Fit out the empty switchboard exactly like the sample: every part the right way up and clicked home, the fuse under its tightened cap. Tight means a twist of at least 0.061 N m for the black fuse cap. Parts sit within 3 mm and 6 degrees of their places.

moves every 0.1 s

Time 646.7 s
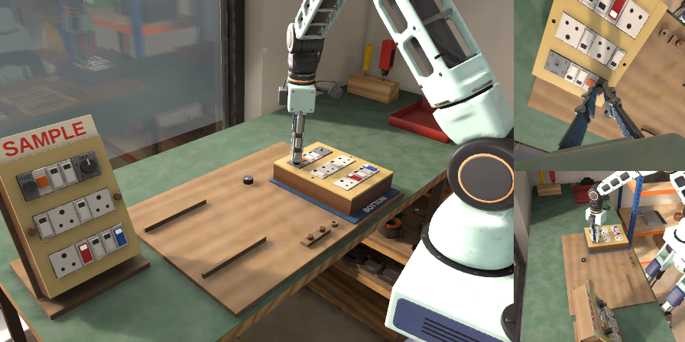C529 R528629503500600499487500401017e544509433

R499504499499552500500
R499504498499551499500
R499504498499552499500
R499504498500548499500
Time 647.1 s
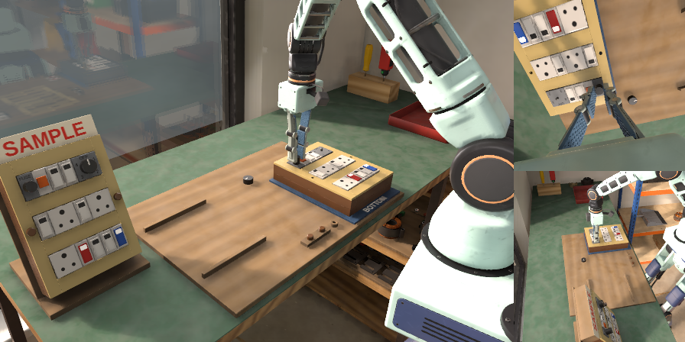C529 R528630503500600499423500437018e537512430

R499503498500541499500
R499503498499529500500
R498502498499517500500
R498502498500509500500
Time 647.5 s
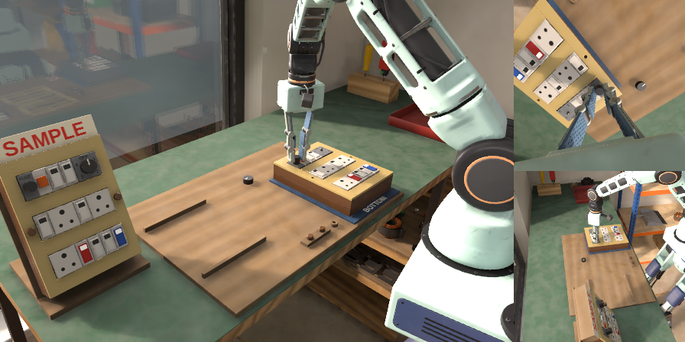C529 R528630503501600499405501468018e533514429

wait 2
R499501500
R500500501500501500500
hold
R500500501500501500510
